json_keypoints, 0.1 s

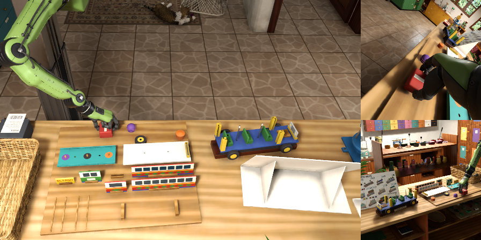R 249 -428 41, -1 0 -100, 99 16 -1, 51, tips 15 14 124, 24 80 125, 6 80 125, -10 40 62. Base. Camera 552 -1465 1172, 2 70 -72, 100 2 4
{"arm": {"points": [250.7, -428.4, 161.3, 214.1, -434.0, 41.8, 284.2, -422.9, 40.8], "thumb": [15.2, 14.4, 124.0], "index": [23.5, 80.5, 125.0], "middle": [6.0, 80.4, 124.9], "ring": [-10.1, 40.4, 61.7]}, "base": [0.0, 0.0, 0.000]}

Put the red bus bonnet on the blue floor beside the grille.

{"arm": {"points": [250.5, -428.1, 161.9, 221.0, -432.6, 42.3, 276.8, -423.8, 41.5], "thumb": [16.0, 31.2, 121.2], "index": [22.7, 71.0, 124.0], "middle": [6.0, 72.1, 123.1], "ring": [-10.1, 40.8, 59.1]}}
